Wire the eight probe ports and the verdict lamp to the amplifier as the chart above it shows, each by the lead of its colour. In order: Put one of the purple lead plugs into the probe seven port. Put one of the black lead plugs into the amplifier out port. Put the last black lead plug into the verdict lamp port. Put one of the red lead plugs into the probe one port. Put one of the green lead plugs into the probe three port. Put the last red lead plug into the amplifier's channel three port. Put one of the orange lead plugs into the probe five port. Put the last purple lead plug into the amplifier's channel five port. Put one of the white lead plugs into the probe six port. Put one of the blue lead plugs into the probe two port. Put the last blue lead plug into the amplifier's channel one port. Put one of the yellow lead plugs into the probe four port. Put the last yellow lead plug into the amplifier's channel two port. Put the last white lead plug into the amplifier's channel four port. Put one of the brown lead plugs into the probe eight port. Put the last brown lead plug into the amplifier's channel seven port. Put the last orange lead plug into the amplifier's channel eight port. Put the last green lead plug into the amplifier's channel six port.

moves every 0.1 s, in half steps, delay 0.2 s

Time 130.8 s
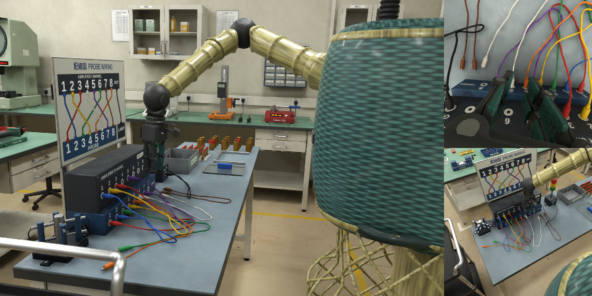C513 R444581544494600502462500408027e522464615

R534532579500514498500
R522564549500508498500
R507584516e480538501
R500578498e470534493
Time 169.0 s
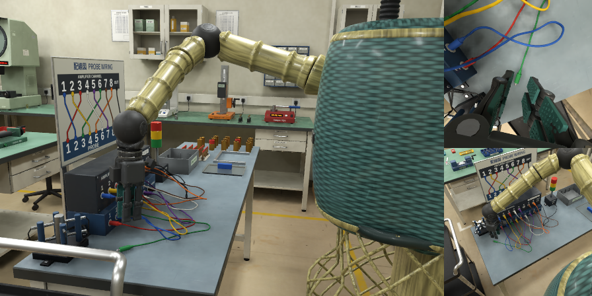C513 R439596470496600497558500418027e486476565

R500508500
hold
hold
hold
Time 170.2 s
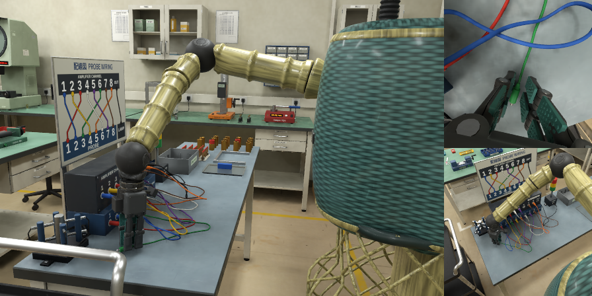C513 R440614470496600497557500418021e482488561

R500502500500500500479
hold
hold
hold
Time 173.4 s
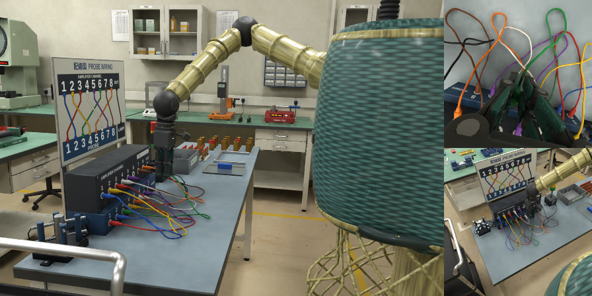C513 R449586542496600501483500401011e522462614

R456506511e482518491
R474502505
R486500502
hold
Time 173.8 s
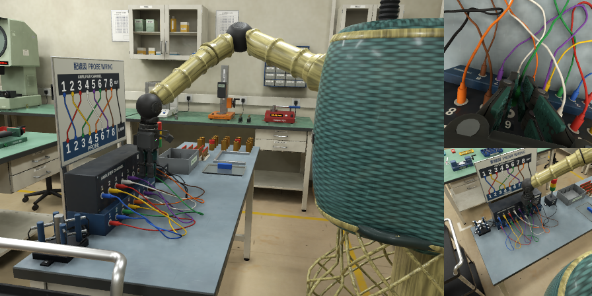C513 R436588546496600501483500401011e517468612

R498500500
hold
hold
R492500500
R484500501
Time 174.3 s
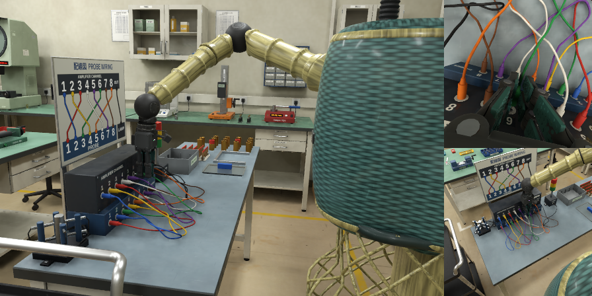C513 R434588547495600501483500401011e516469611

R488500502
hold
hold
R494500500
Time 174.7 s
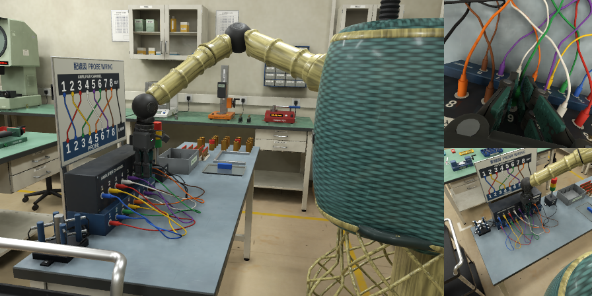C513 R433588547496600501483500401011e515469610

R490500500
R486500502
R482500501
R482500501
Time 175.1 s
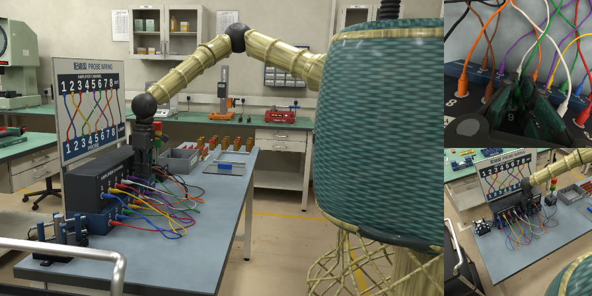C513 R432588547496600501483500401011e515469610

hold
R494500500
R500500498
R502500498
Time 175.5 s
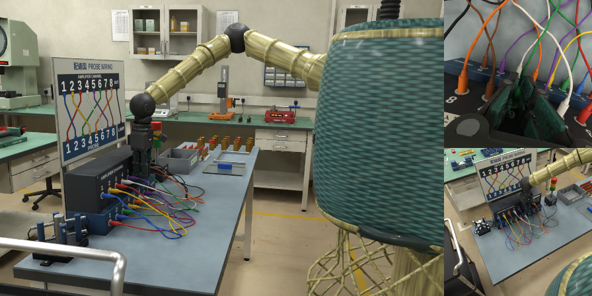C513 R431588547496600501483500401011e514469609

R504500498
hold
hold
R502498498
R500500498500500500515
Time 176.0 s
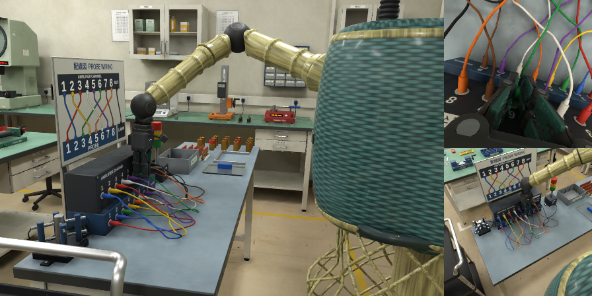C513 R431588547495600501483500401011e514469610

hold
hold
hold
R500496500
R504478498e510494508
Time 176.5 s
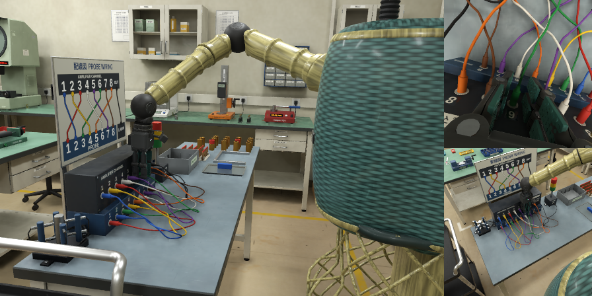C513 R431588547495600501483500401026e514469609

R510456498500500500540e520484513
R518436507e533468517
R527426517e545462523
R543438537e561470540
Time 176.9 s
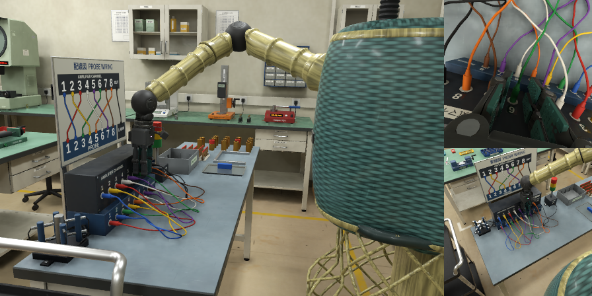C513 R432584547495600501483500401038e517467611

R554458558e572482552
R560472572e578490558
R562478576e582496559
R564482574e584502557
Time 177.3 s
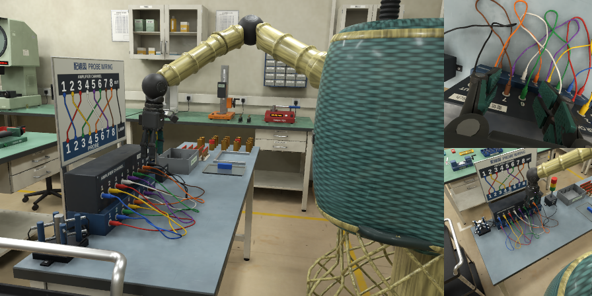C513 R441570555494600501483500401067e530460619

R564482574e588508555
R562480576e590512553
R564482576e592516551
R562482574e593520547
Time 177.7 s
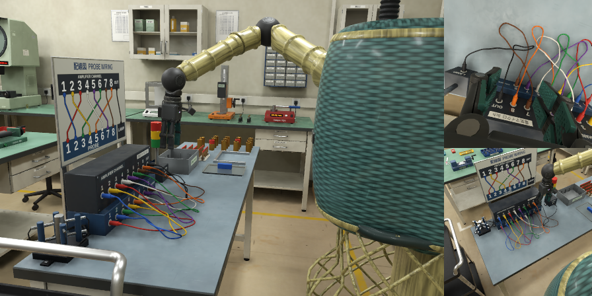C513 R455566571494600500483499401067e549461632

R558484570e589524541
R546486555e573522530
R533490539e549516520
R515496519e522508509
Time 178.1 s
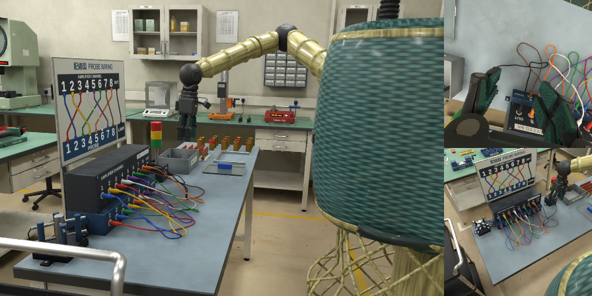C513 R469562588494600500483499401067e570466643

R504500504
hold
hold
hold
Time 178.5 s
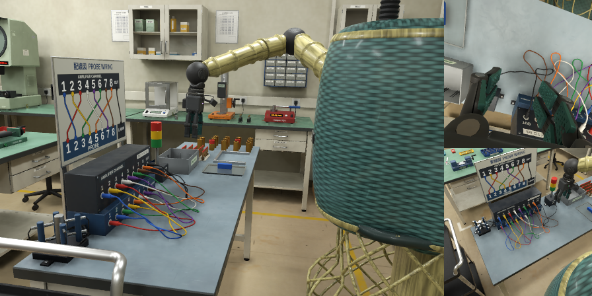C513 R473561593495600500483499401067e577468646

hold
hold
hold
hold
